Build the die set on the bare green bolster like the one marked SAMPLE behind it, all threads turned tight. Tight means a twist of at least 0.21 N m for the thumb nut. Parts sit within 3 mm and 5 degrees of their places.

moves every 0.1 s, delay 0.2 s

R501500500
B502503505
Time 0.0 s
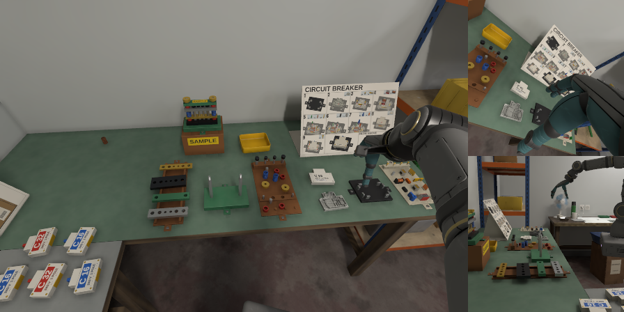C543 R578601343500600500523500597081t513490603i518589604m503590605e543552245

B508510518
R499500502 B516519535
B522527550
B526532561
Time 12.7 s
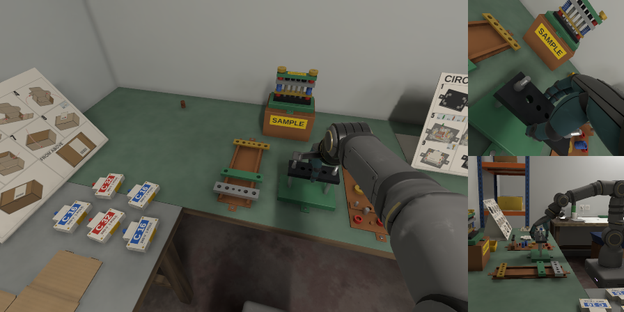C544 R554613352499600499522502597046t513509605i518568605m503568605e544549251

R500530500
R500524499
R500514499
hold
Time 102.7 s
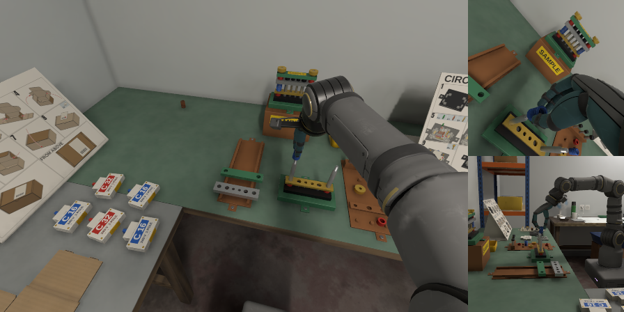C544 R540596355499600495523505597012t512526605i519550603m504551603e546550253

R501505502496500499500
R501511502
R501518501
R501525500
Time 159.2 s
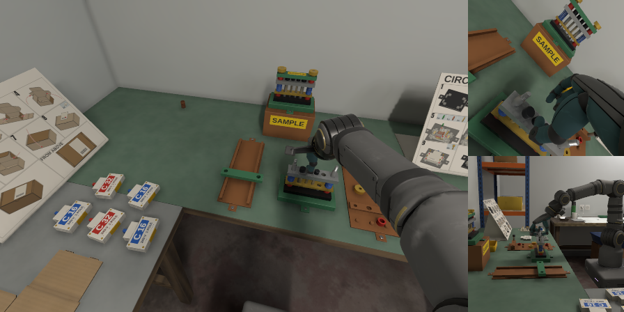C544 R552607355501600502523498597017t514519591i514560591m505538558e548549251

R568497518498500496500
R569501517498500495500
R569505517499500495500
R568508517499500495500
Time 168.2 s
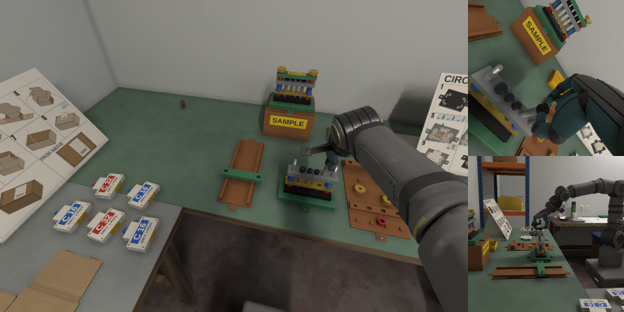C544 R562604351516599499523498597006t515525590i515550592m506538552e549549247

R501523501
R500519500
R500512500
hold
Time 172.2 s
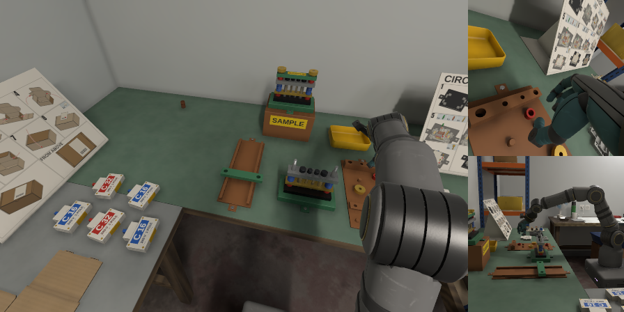C544 R609621366498599516598499521020t514517590i514562591m506537562e550558282

hold
hold
hold
R500505500
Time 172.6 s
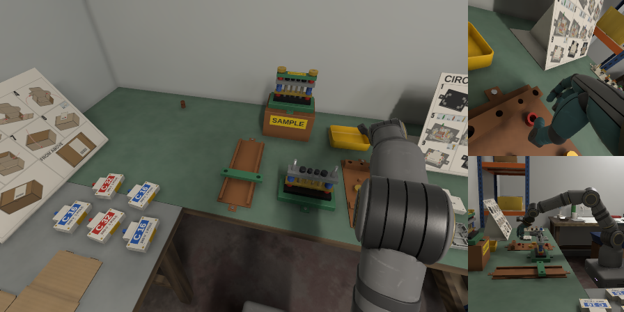C544 R613626367498598519599500511020t514517590i514562591m506537562e550561286

R500511500
R500519500
R500524500
R501523500
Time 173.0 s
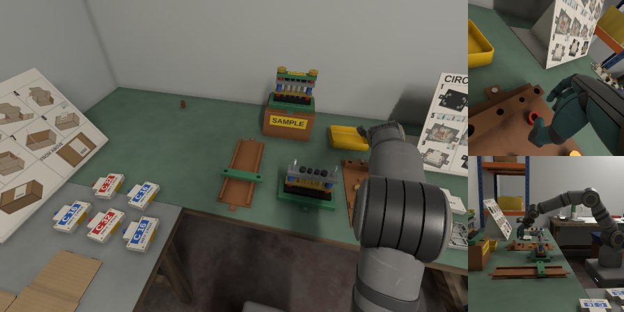C544 R613628367498598519599500511020t514517590i514562591m506537562e550561287

R501518500
R501510500
hold
hold
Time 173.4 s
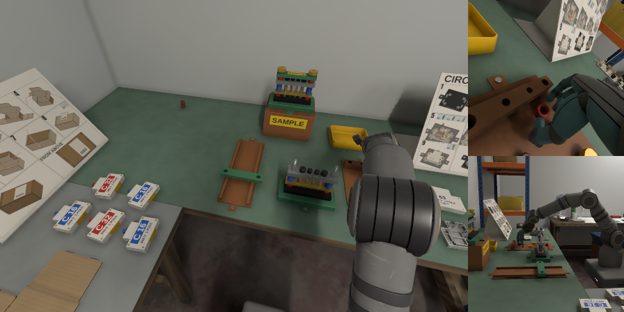C544 R613636367498598519599500511020t514517590i514562591m506537562e550563289

hold
Rt500503500i500497500
Rt501505500i501495500
hold
Ri500495500
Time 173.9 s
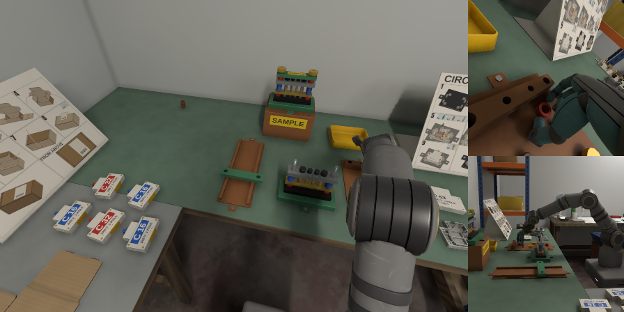C544 R613636367498598519599500511018t514518590i514560591m506537562e550563289

Rt500502500i500495500
Ri500495500
Rt500502500i501495500
Rt500499500i500499500
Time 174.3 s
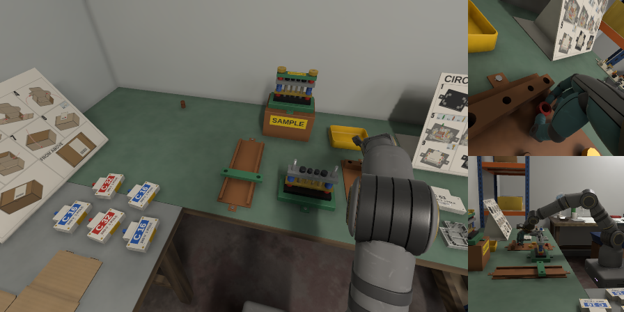C544 R613636367498598519599500511011t514522590i515554591m506537562e550563289

Rt500501499i500499499m500500499
Rt500503498i500498498m500500497
hold
Rt500504499i500496499m500500497
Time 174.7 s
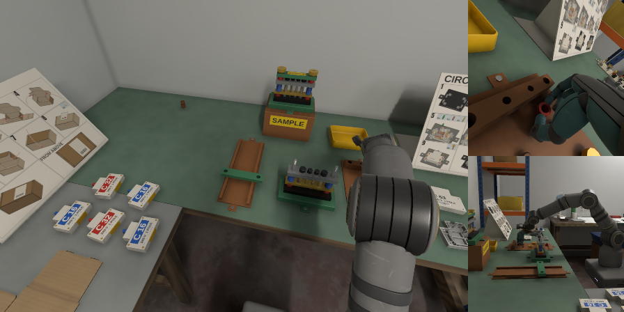C544 R613636367498598519599500511010t514522590i515553591m506537562e550563289

Rm500500497
hold
Ri501496498m500500497
hold
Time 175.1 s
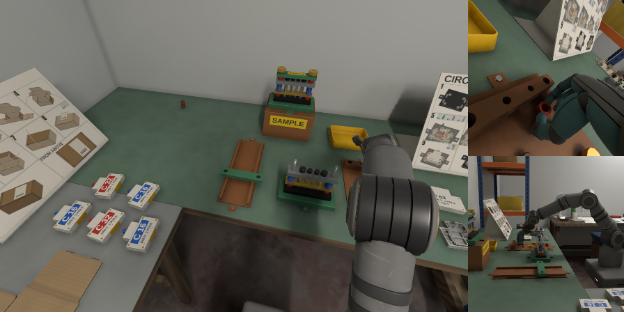C544 R613636367498598519599500511008t514524590i515552592m506537558e550563289

hold
R499492500m500500498
R497482499500498500500
R488468498500494500500
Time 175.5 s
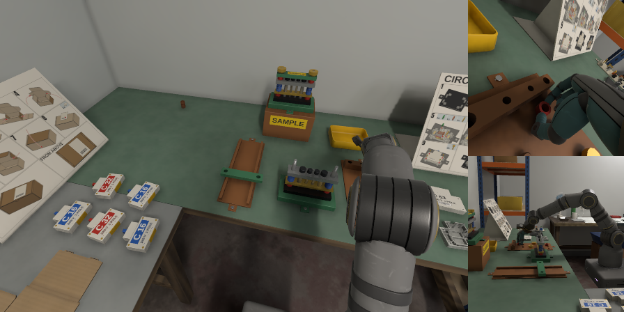C544 R613636367498598519599500511008t514524590i515552591m506537556e550563289

R478458497500489500500
R466455495500484500500
R459458494500479500500
R454464493500477500500
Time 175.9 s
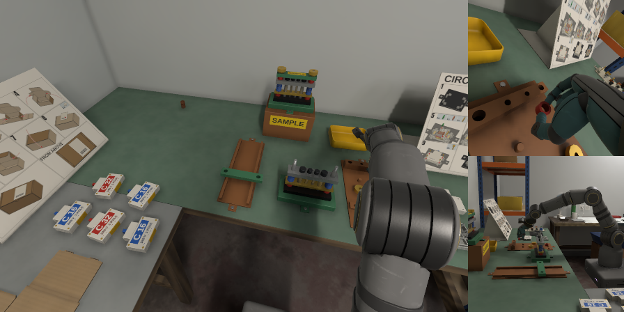C544 R608626366497598519598500519008t514524590i515552591m506537554e549560284

R453469493500476499500
R452474493500476499500
R452477493500476500500
R452480493500476500500
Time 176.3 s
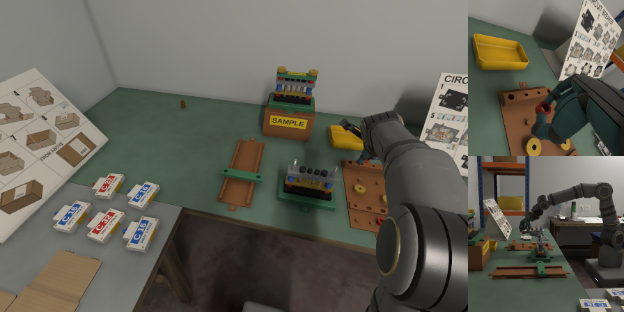C544 R593613364493598518589499545008t514524590i515552591m506537554e548553270

R452482493500476500500
R452484493501476500500
R452486493501476500500
R452487493500476500500
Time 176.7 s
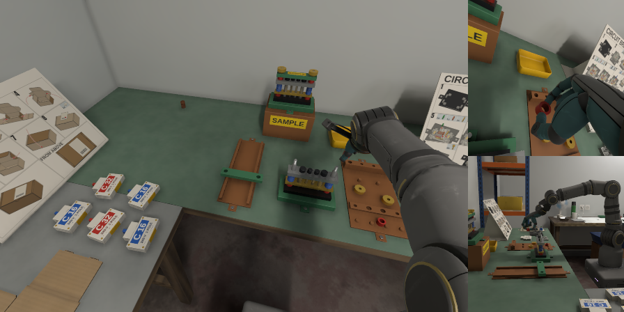C544 R576606361489598516573498568008t514524590i515552591m506537554e548550259

R452489494500476500500
R452490494500476500500
R452493494500476500500
R456496494500478500500
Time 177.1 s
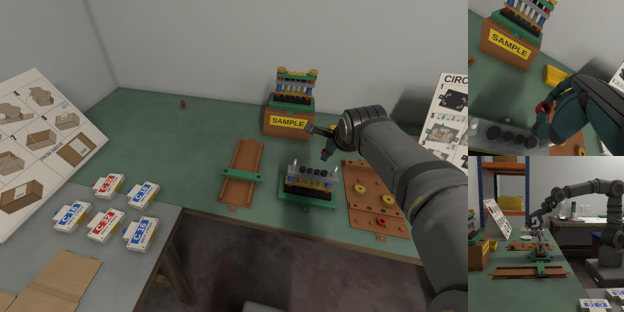C544 R559602359485598512551497586008t514524590i515552591m506537554e549549252

R462499495500481500500
R474504497500487501500
R485508498500492501500
R493508499
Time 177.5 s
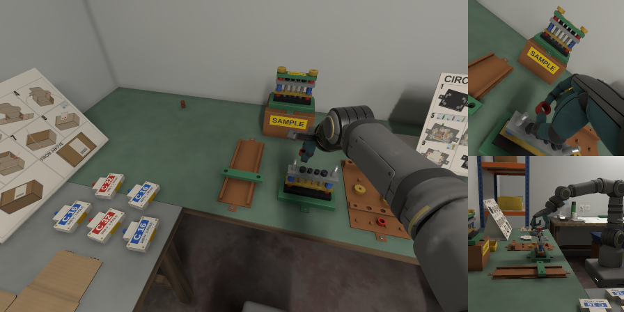C544 R544601356483598509528496596008t514524590i515552591m506537554e549549249

hold
hold
hold
hold
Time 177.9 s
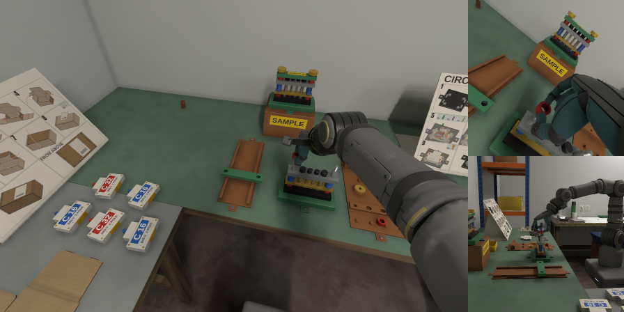C544 R541603356482598508523497597008t514524590i515552591m506537554e549549248

hold
Rt501502499
R502500501
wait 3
R501501500499500500500
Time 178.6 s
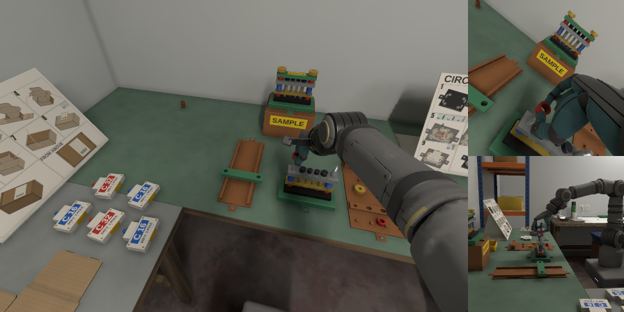C544 R542603356482598508524497597008t515524590i515552591m506537554e549549249

R502504499498500501500
R502510499
R501516499
R501520500
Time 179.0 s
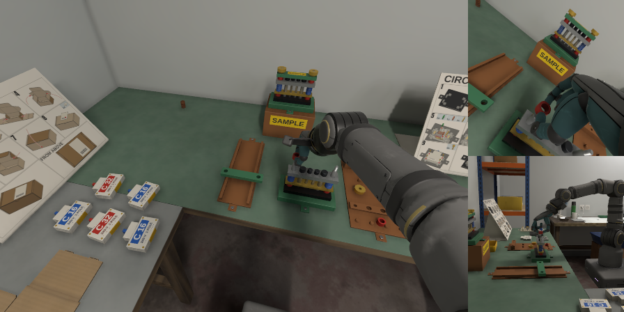C544 R542604356482598507523498597008t515524590i515552591m506537554e549549249

R501521500
R501519500
R501515500
R501509500
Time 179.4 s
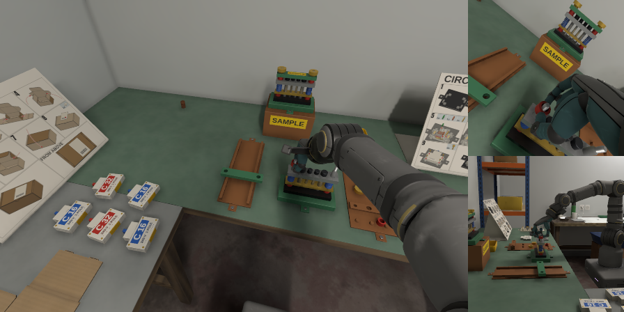C544 R542611356481598506524499597008t515524590i515552591m506537554e549549250

R501504501
hold
hold
hold
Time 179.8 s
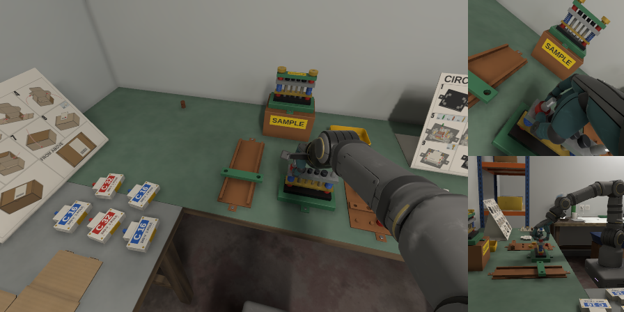C544 R542614356481598506524498597008t515524590i515552591m506537554e549549251

Rt500501499i500498499
Rt499500500i500499500
Rt500499500i500501500
Rt500498500i500502500
Rt500497500i500503500
R500499500t500497500i500503500
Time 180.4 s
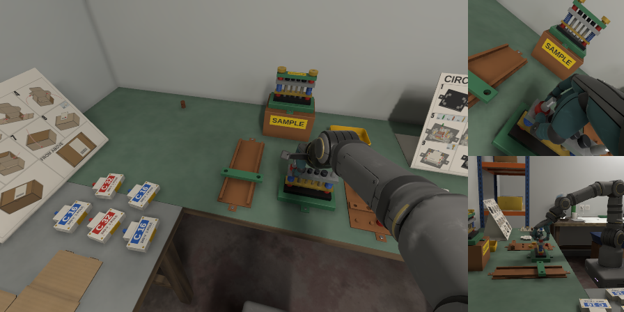C544 R542614356481598506524498597009t515523591i515553591m506537554e549549251

R500492500t499494500i499507500m500500503
R502483499t499496500m500500505
R511472495500504500500t499498500m500500505
R521465490500508500500m500500505
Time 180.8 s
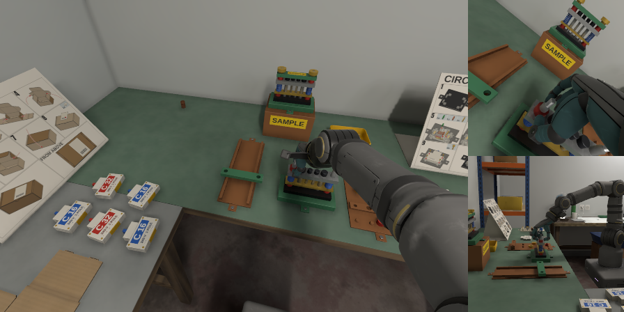C544 R542613356481598506524499597017t515518590i515558591m506537555e549549251

R535468483499514500500
R547476477499518500500m500500503
R554488473499521500500
R557498471499523500500
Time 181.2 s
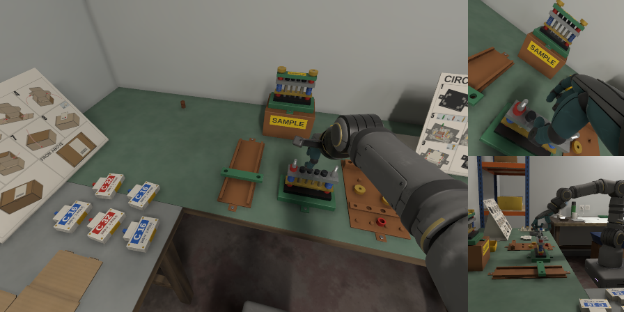C544 R550602352482598508534499594019t514518591i514561591m506537561e550550246

R557507471499523500500
R557513471499523500500
R556519472500522499500
R555524473499522499500e497502492
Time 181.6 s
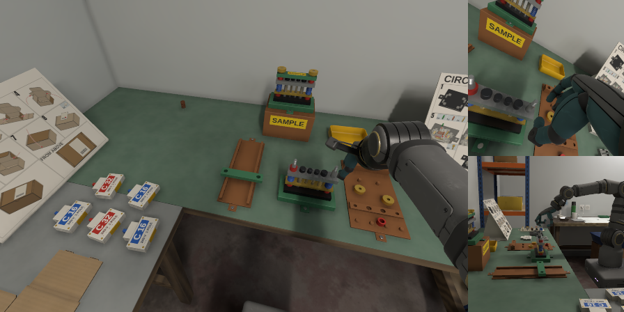C544 R569602342484598512557500582019t514518590i514561591m506537562e551551237

R552530474499521499500
R549535476499520500500
R541540480500516500500
R532542484500513500500
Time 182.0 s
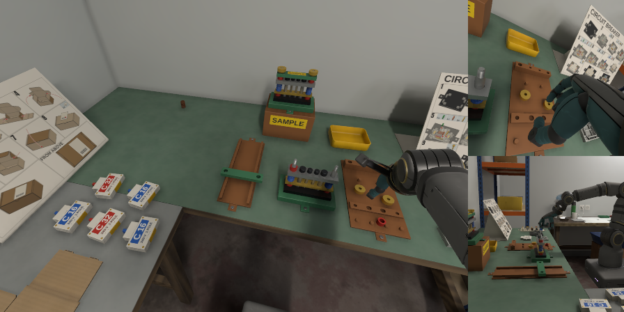C544 R587611333488598515576500565019t514518590i514561591m506537562e549552234

R521537490
R511528495500505500500
R505516498
hold
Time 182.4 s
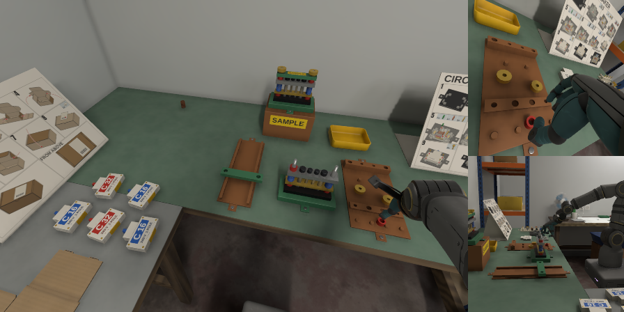C544 R597624328489598516584500554019t514518590i514561591m506537562e548551238

hold
hold
R500505501
R500511501
R500519501499500500500
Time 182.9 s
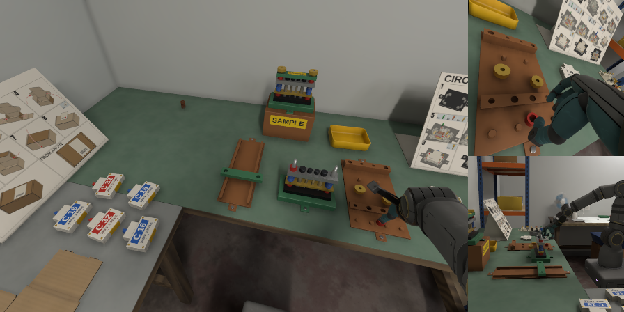C544 R598627327490598517585500553019t514518590i514561591m506537562e548551240

R500524501
R501523500
R501518500
R500511500
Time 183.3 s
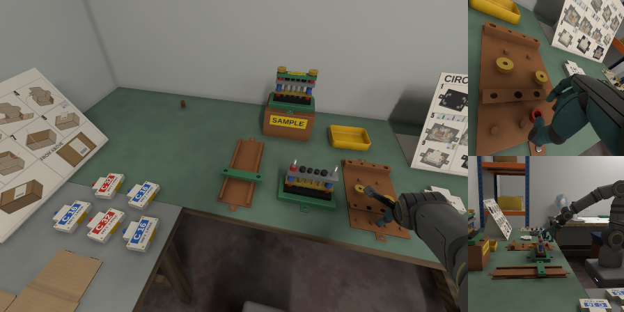C544 R598632328490598516585500553019t514518590i514561591m506537562e548550243

hold
hold
hold
Rt500503500i500497500
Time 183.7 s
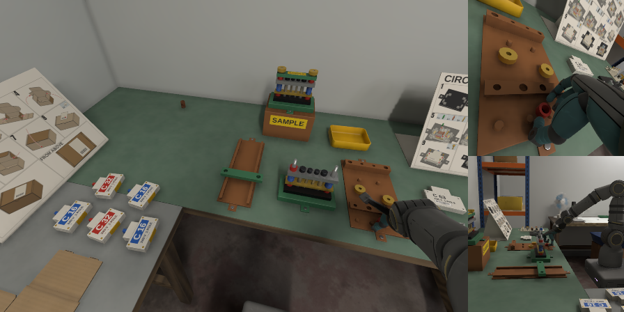C544 R598637327490598516585500553019t514518590i514561591m506537562e548550246

Rt500505500i500495500
hold
Ri500495500
Rt500502500i500495500
Ri500495500
